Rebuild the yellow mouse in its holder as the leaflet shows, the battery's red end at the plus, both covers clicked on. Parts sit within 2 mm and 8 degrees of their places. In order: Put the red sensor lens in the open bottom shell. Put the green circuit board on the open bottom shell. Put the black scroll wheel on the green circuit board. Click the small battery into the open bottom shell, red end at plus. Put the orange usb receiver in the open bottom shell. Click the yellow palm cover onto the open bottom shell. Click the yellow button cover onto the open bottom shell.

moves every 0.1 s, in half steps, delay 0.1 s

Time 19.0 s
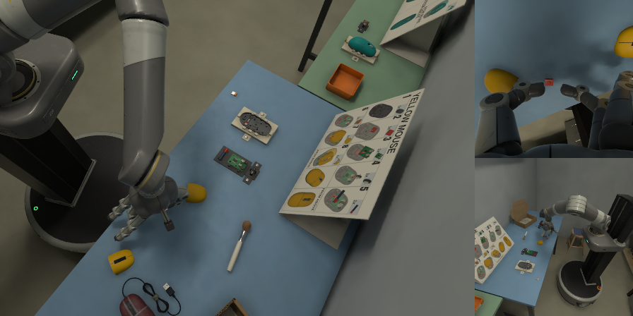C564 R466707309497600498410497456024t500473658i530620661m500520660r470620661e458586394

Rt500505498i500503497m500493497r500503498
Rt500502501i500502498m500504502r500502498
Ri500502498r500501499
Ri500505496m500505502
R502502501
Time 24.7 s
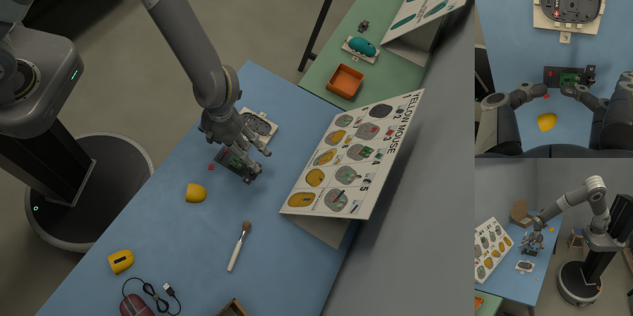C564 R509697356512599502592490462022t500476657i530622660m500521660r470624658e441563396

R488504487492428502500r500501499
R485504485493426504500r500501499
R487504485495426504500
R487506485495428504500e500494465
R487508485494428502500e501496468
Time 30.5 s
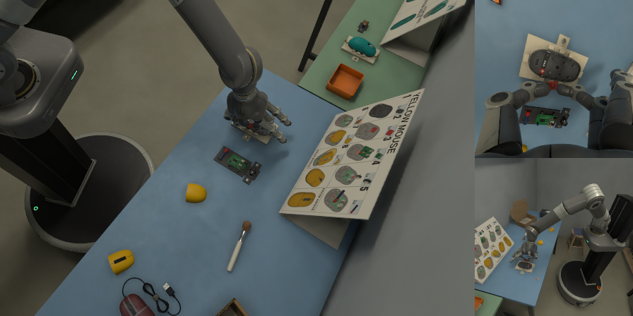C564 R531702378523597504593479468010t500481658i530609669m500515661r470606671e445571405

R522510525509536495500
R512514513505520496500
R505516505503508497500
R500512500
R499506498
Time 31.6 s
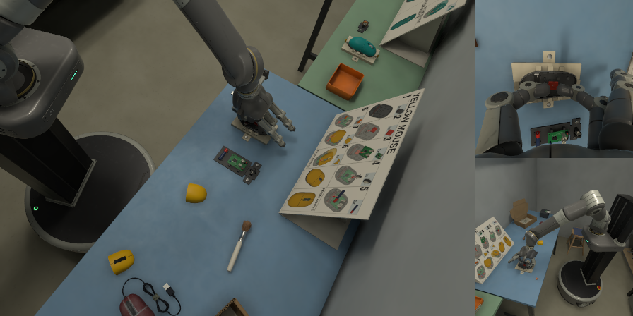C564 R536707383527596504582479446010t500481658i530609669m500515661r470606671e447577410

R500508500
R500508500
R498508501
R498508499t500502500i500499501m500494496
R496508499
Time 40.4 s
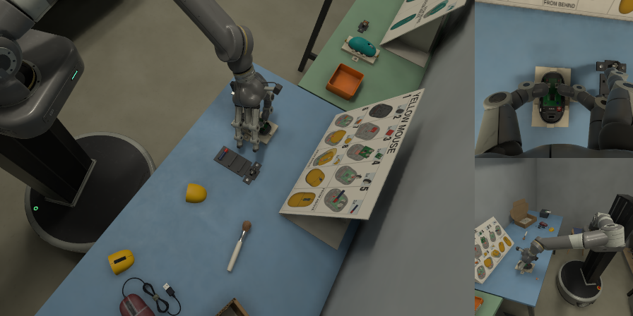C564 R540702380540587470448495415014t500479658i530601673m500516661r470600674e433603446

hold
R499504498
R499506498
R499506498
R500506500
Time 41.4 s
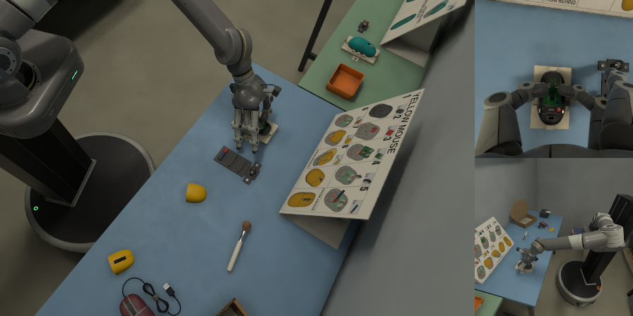C564 R539704380541587471448496415014t500479658i530601673m500516661r470600674e433604446

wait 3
Rt500502499m500497498
Rt500499500m500499500
Rt500498500m500502500
Rt500497500m500503500
Rt500497500i500504498m500506500r500504498
Rt500499500i500514492r500514492
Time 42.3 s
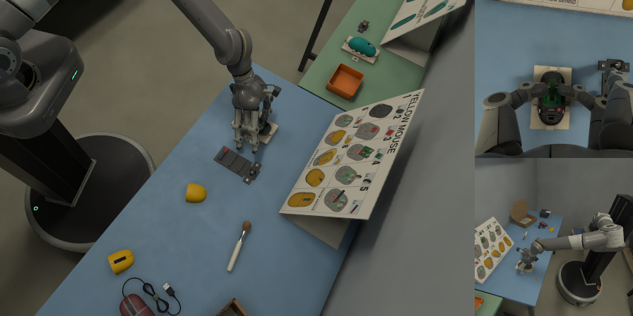C564 R539704380541587471448496415017t500477658i530601673m500518661r470600674e434604446

Ri500516490m500503500r500518488
Ri500514490r500516489
Rr500512491
Ri500506495r500508494
Ri500505496
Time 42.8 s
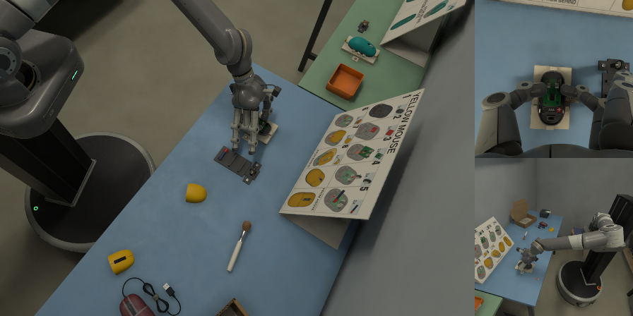C564 R539704380541587471448496415023t500476658i530615665m500522661r470622660e434604446

Ri500506495r500502498
hold
R500494500t500499500i500505496m500501500
R500482500i500505496r500503498
R498476494499494502500i500505496
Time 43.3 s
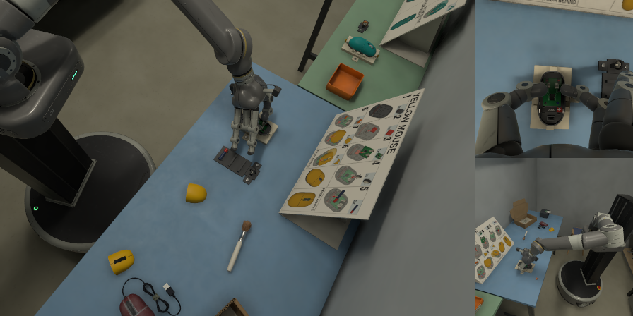C564 R539704380541587471448496415023t500476658i530621661m500522661r470622659e433603446

R497476482496484509500t500499500r500502498
R496480466495470518500i500502498m500500499
R493484452491454526500
R490488443490444530500
R488492437491436534500
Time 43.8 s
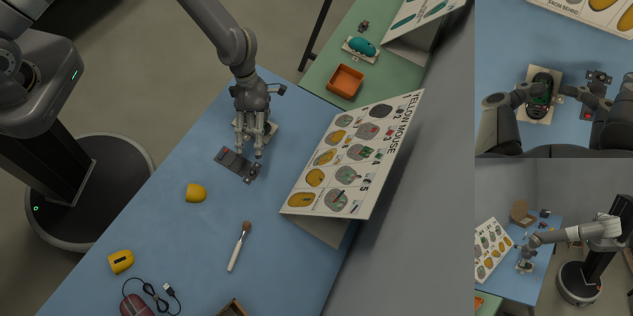C564 R538698372535591476475484404024t500475658i530625657m500523660r470625657e440590433

R490494434491432534500
R489496432494430531500e543466409
R489500432498430530500
R489502432499428527500
R490506434501430525500
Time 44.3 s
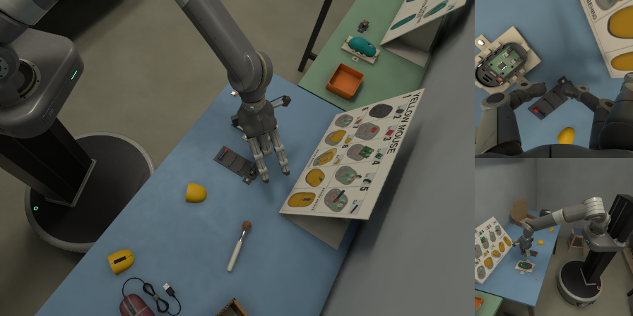C564 R535698356520597486538479410024t500475658i530625657m500523660r470625657e449582413

R491508440502436522500
R493512452503446518500
R494516464503462512500
R496514478502478508500
hold
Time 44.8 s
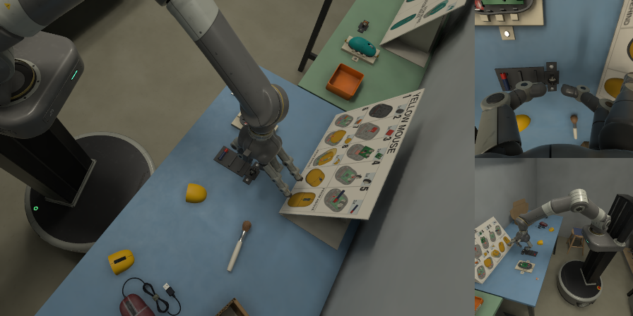C564 R532701341506600496583492445024t500475658i530625657m500523660r470625657e457581390

hold
hold
hold
R500514500
R498526501
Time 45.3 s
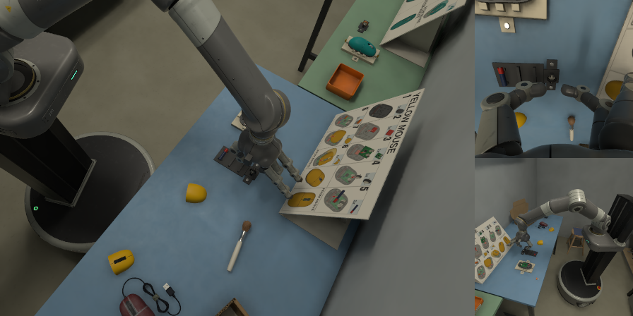C564 R532702341506600496584493447024t500475658i530625657m500523660r470625657e458582390

R499528498
R499524498
R500518500501500498500
R501512502
R500504500500500500500
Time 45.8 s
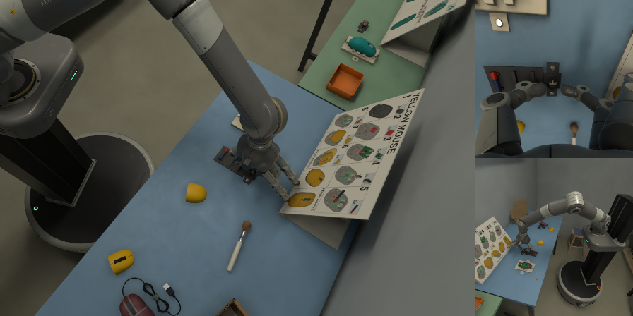C564 R532708341506600496584493446024t500475658i530625657m500523660r470625657e459585389

hold
R500500500
hold
Rt500504500m500496500
Rt500505500m500495500
hold
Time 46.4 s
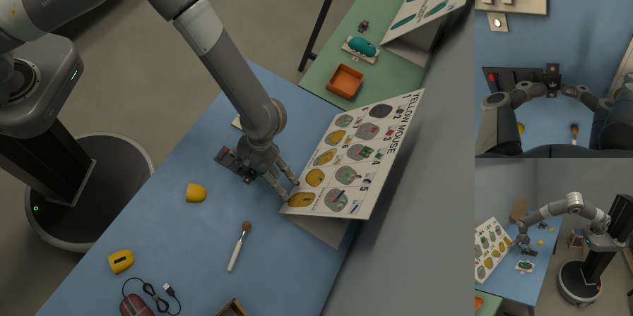C564 R532709341506600496584493446019t500477658i530625657m500520660r470625657e459585389

Rt500504500m500495500
Rt500498500m500495500
Rm500495500
Rt500500499m500499499
Rt500504498i500496503m500498498r500496503
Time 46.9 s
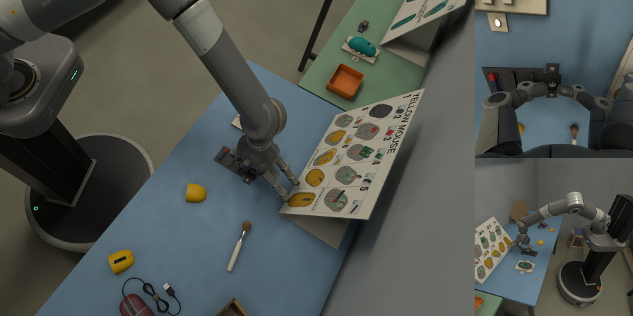C564 R532709341506600496584493446014t500477658i530625657m500515660r470625657e459585389

Ri500493506m500497497r500493506
Ri500493506m500496498r500493506
Ri500492506m500495498r500492506
Ri500492506r500492506
Ri500492506r500492506
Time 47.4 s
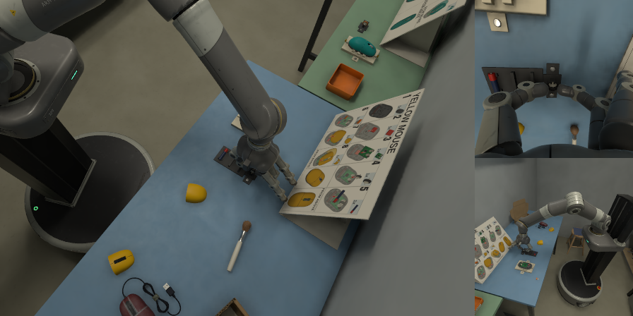C564 R532709341506600496584493446014t500478658i530614665m500516660r470614665e459585389

R500498500i500492505r500492505
R500490500i500492505r500492505
R500480500
R501476510i500494503r500494503e493492512
R504476522
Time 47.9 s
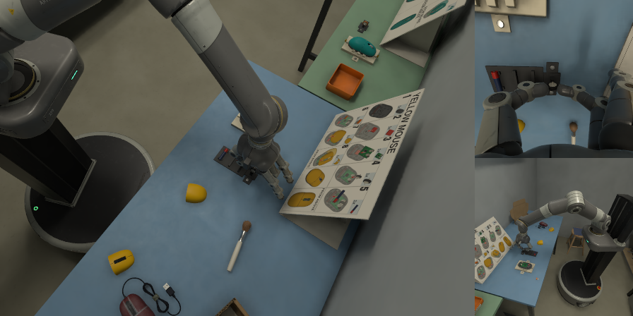C564 R532705341506600496584493446014t500478658i530604672m500516660r470604672e458583390

R510476543501500502500i500496502r500496502
R513476561503498503500
R517478574503498503500
R519480580501498504500
R520486584502498506500
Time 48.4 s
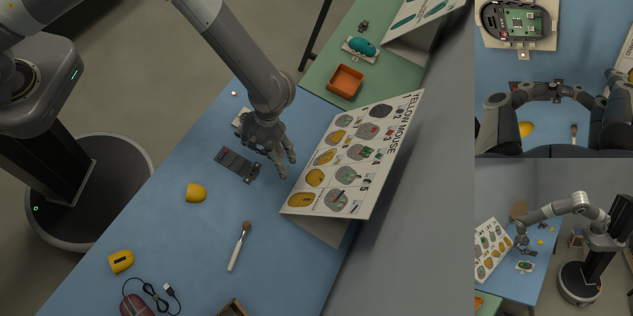C564 R536699358504600498585496447014t500478658i530601673m500516660r470600673e455582398

R519490582e498514536
R517494576503500503500e499516532
R515498568503498503500e501516525
R512508551503498503500
R507514531
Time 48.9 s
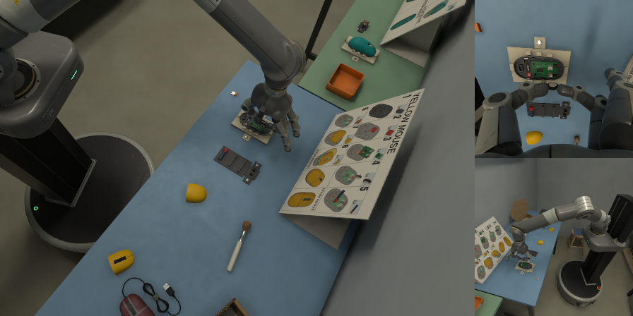C564 R540698378500600500586500448014t500478658i530600674m500516660r470600674e455586405

R502516514
R501514504
R500508500
hold
R500500500
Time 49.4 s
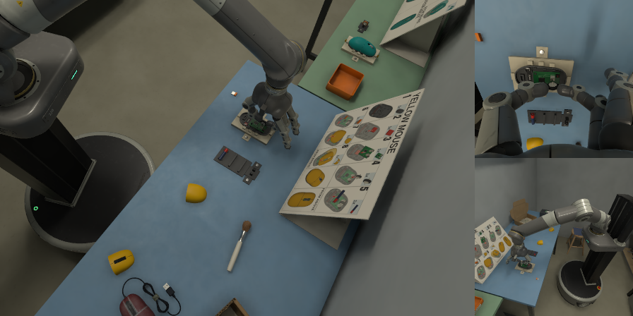C564 R541701380500600500586500448014t500478658i530600674m500516660r470600674e456588406

R500500500
hold
R500506500
R500510500498502501500
R500510500
R500508500
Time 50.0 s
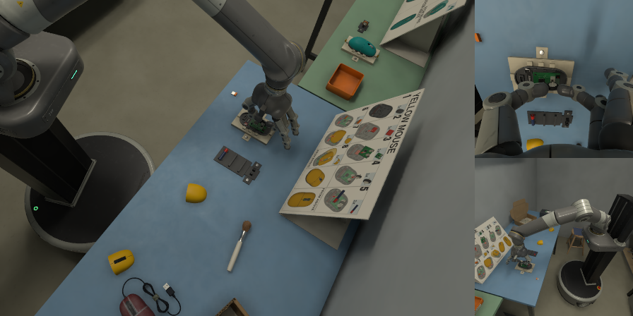C564 R541703380500600499585500447014t500478658i530600674m500516660r470600674e457589406

R498506501
R500504500
R500504500
hold
hold
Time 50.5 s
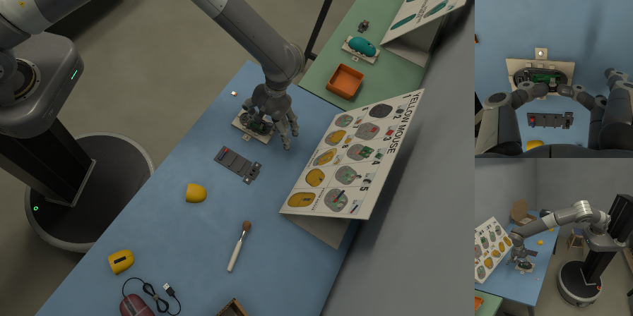C564 R541704380500600499585500448014t500478658i530600674m500516660r470600674e457590406

hold
R500500500t500502499m500498499
Rt500499500m500499500
Rt500498500m500502500
Rt500497500m500503500
Ri500506497m500505500r500506497
Rt500499500i500514491r500514491
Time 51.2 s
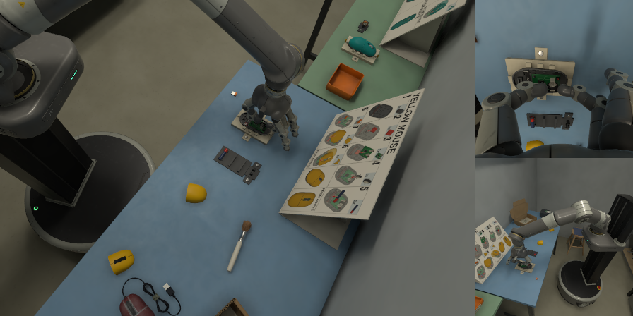C564 R541704380500600499585500448018t500476658i530601673m500518660r470601673e457590406

Ri500516490r500518489
Rt500501500i500516489r500516489
Ri500511491r500511492
Ri500507494r500506495
hold
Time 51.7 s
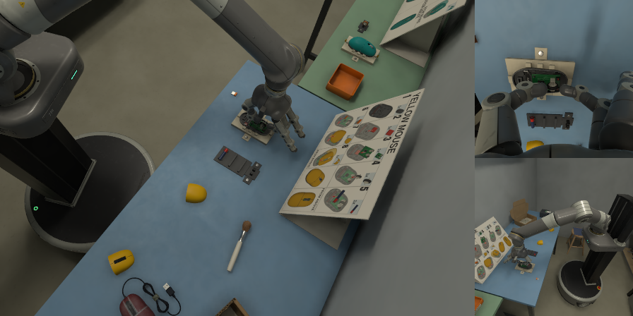C564 R541704380500600499585500448021t500477658i530622659m500521660r470622659e457590406

Ri500503498r500502498
hold
R500494500t500492500m500509500r500501499
R500482500t500488500m500513500r500503497
R495476495500506500500
R487478489500518500500r500503497
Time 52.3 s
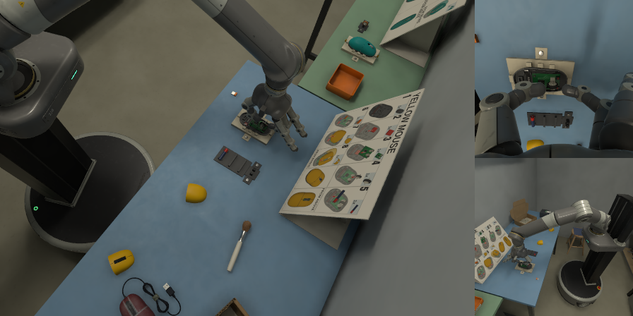C564 R541702380500600499585500448032t500472658i530625657m500527660r470622659e456589406

R476482482500534500500r500503497
R463488471500552500500
R453494466500564500500e481488522
R449496460500572500500e482492524
R447498459500574500500e485492521
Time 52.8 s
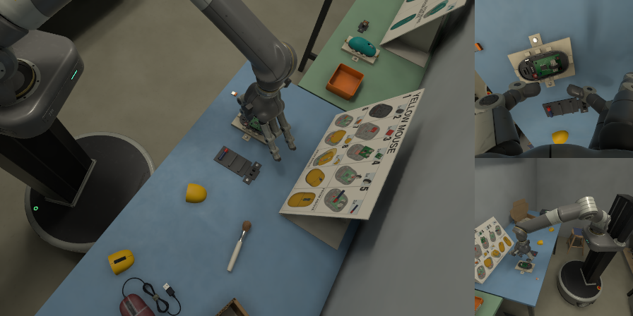C564 R531698373500600499553499415046t500465658i530625657m500533660r470622659e451584411

R446502457500576500500e489496520
R447506459500576500500e491502521
R447508461501574502500e493508521
R449510460501572502500
R452514464500566500500
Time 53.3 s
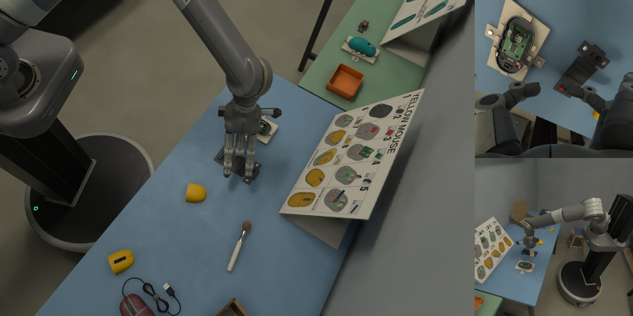C564 R517699361500600500483500401046t500464658i530624657m500533660r470622659e449584416

R460516468500554500500
R471518477500540500500
R484516488500522500500
R495508495498508501500
hold
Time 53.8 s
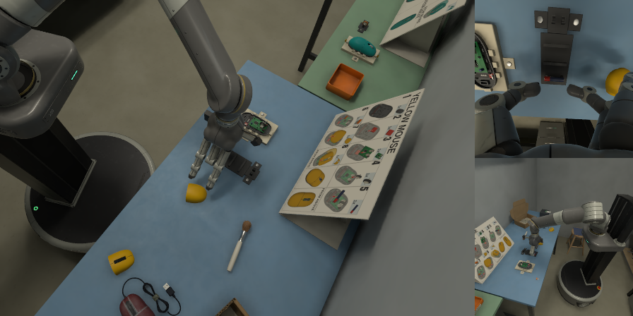C564 R509704355501600500446501416046t500465658i530624657m500533660r470622659e449587418

hold
R500512500
R500522500501500502500
R500526500
R500524500
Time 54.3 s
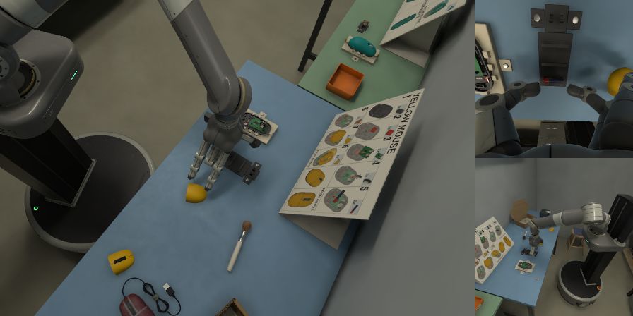C564 R509707355500600500446500416046t500465658i530624657m500533660r470622659e451589418

R498518501
R499512498
R499506498
hold
hold
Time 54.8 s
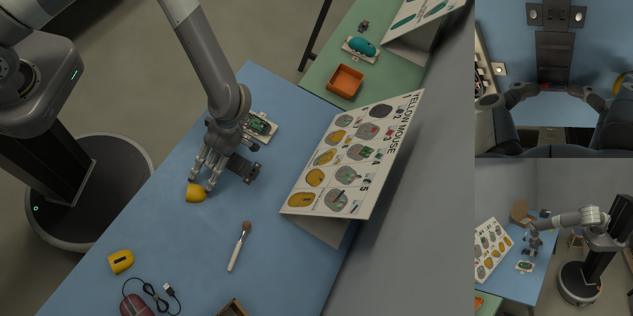C564 R509711355500600500446500416046t500465658i530624657m500533660r470622659e452591418

Rt500502500m500496500r500503498
Rt500510500m500490500
Rt500500501i500499501m500497499r500501499
Rt500504500i500500499m500498500r500501499
Rt500501499m500498499
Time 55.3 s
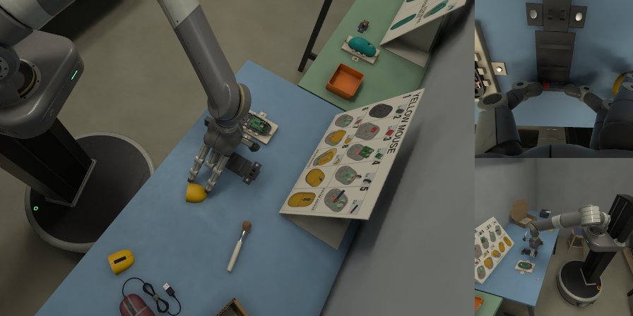C564 R509710355500600500446500416037t500468658i530624657m500528660r470624657e452591418

Rt500502499i500498502m500496499r500495504
Ri500498502r500493506
Ri500498502r500492506
Rt500502499r500492506
Ri500497502
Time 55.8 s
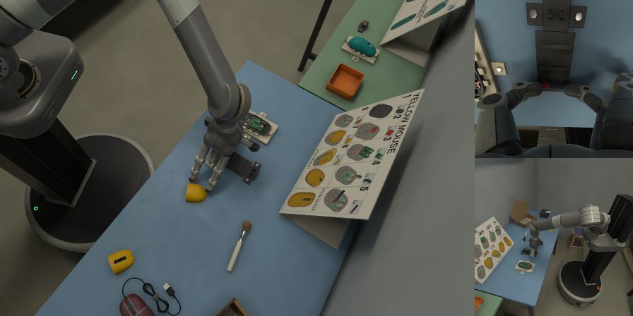C564 R509710355500600500446500416036t500468658i530619662m500528660r470616664e452591418

Rr500495503
hold
Ri500496503r500498502
R500498500i500495504m500496499r500499501
R500492500t500503499i500493505m500495499r500496503
R500482500i500494504r500494503
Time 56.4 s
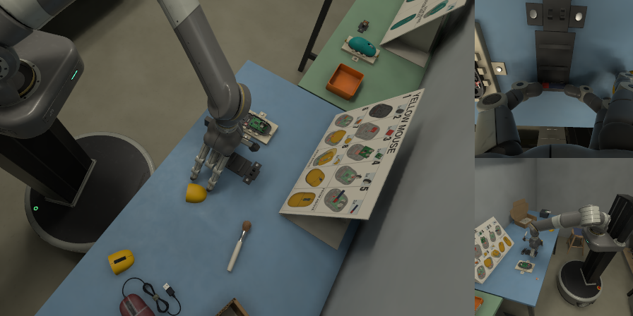C564 R509710355500600500446500416036t500468658i530614666m500528660r470611667e452591418

R503468503500490500500t500504498r500493504e490484503
R504460507500478500500i500495503m500494498r500494504
R509460516500458500500i500495503r500495503
R514464521500440500500
R517468524500428500500i500496502
